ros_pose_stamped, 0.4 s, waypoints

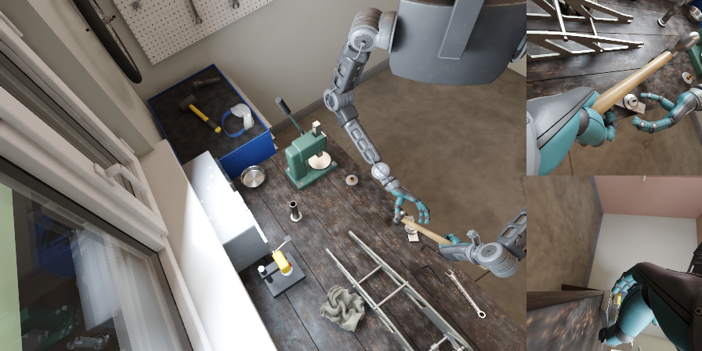R 384 34 20, 84 22 -51, -19 98 11, 73, tips 15 9 124, 21 88 126, 4 106 126, -13 107 121. L 448 153 117, -84 -9 -53, -49 57 67, 0, tips 9 -66 107, 15 -35 96, 6 -50 67, -10 -36 60. Base. Camera 968 -103 1243, -43 -35 -83, -36 91 -20
right_pose: {position: {x: 0.3843, y: 0.0341, z: 0.0203}, orientation: {x: -0.056, y: 0.866, z: 0.094, w: 0.488}}
right_gripper: {position: 0.0727}
right_thumb: {thumb_x: 0.0150, thumb_y: 0.0092, thumb_z: 0.1241}
right_index: {index_x: 0.0214, index_y: 0.0878, index_z: 0.1256}
right_middle: {middle_x: 0.0038, middle_y: 0.1060, middle_z: 0.1256}
right_ring: {ring_x: -0.0126, ring_y: 0.1071, ring_z: 0.1215}
left_pose: {position: {x: 0.4477, y: 0.1527, z: 0.1168}, orientation: {x: 0.427, y: -0.765, z: -0.188, w: 0.444}}
left_gripper: {position: 0.0000}
left_thumb: {thumb_x: 0.0092, thumb_y: -0.0661, thumb_z: 0.1070}
left_index: {index_x: 0.0153, index_y: -0.0349, index_z: 0.0964}
left_middle: {middle_x: 0.0055, middle_y: -0.0501, middle_z: 0.0667}
left_ring: {ring_x: -0.0103, ring_y: -0.0359, ring_z: 0.0596}
base: {forward: 0.0000, left: 0.0000, turn_left: 0.000}

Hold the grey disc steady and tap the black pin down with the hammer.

right_pose: {position: {x: 0.3742, y: 0.0133, z: 0.0161}, orientation: {x: -0.083, y: 0.861, z: 0.047, w: 0.500}}
right_gripper: {position: 0.0731}
right_thumb: {thumb_x: 0.0153, thumb_y: 0.0087, thumb_z: 0.1243}
right_index: {index_x: 0.0215, index_y: 0.0882, index_z: 0.1257}
right_middle: {middle_x: 0.0038, middle_y: 0.1056, middle_z: 0.1257}
left_pose: {position: {x: 0.4481, y: 0.1524, z: 0.1178}, orientation: {x: 0.423, y: -0.767, z: -0.181, w: 0.447}}
left_thumb: {thumb_x: 0.0164, thumb_y: -0.0813, thumb_z: 0.0945}
left_index: {index_x: 0.0116, index_y: -0.0315, index_z: 0.0887}
left_middle: {middle_x: 0.0063, middle_y: -0.0488, middle_z: 0.0610}
left_ring: {ring_x: -0.0111, ring_y: -0.0373, ring_z: 0.0540}
